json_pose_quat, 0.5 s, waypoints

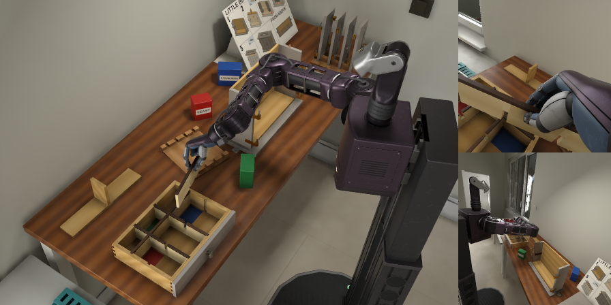R 533 -2 231, 12 42 -90, 98 -22 3, 3, tips 12 31 104, 19 47 105, 5 47 105, -8 36 47, -19 35 43. Base. Camera 279 1034 1396, 10 -69 -72, -99 -16 2
{"arm": {"position": [0.533, -0.002, 0.231], "rotation": [0.130, -0.758, -0.612, -0.185], "gripper": 0.003, "thumb": [0.012, 0.031, 0.104], "index": [0.019, 0.047, 0.105], "middle": [0.005, 0.047, 0.105], "ring": [-0.008, 0.036, 0.047], "little": [-0.019, 0.035, 0.043]}, "base": [0.000, 0.000, 0.000]}

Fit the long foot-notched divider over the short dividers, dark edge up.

{"arm": {"position": [0.565, 0.138, 0.144], "rotation": [0.088, -0.823, -0.528, -0.190], "gripper": 0.000, "thumb": [0.014, 0.044, 0.099], "index": [0.018, 0.041, 0.103], "middle": [0.005, 0.040, 0.101], "ring": [-0.008, 0.036, 0.046], "little": [-0.018, 0.035, 0.043]}}
